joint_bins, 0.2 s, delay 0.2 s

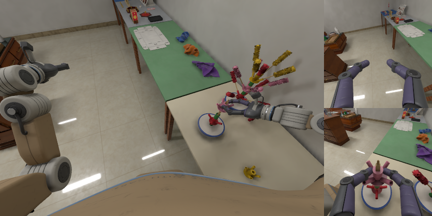R joints -21 59 8 109 -35 3 139, 401 -364 265, 68 51 -53, 59 -81 0, 20, tips 0 -19 146, 0 18 146. L joints 23 6 5 116 9 -75 80, 564 378 433, 88 18 -44, 15 -98 -10, 41, tips 0 29 146, 0 -28 147. Torso joints 636. Base. Head -7 55. Camera 85 -10 754, 56 -6 -83, -11 -99 0

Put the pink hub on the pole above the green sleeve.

133 121 119 115 130 132 116 11 128 126 129 128 131 129 128 128 128 128 128 128 128 83 128 128 128 128 128 128 128 128 128 128 128 128
